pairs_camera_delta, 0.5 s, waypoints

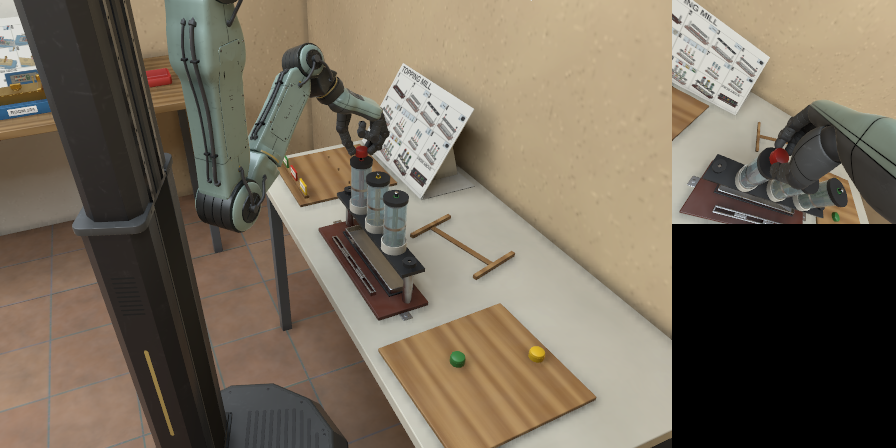R 61 -183 1310, 6 81 59, 97 -19 16, 23, tips 20 33 149, 31 75 150, 8 76 149, -14 52 67. Base. Camera 898, -2 -82 -58

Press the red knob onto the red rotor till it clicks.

position x=+1 y=+9 z=+6 grip=-15 thumb thumb_x=+1 thumb_y=+12 thumb_z=-3 index index_x=-1 index_y=-7 index_z=-2 middle middle_x=+1 middle_y=-4 middle_z=-2 ring ring_x=+0 ring_y=+0 ring_z=+0 | base forward=+0 left=+0 turn_left=+0.0
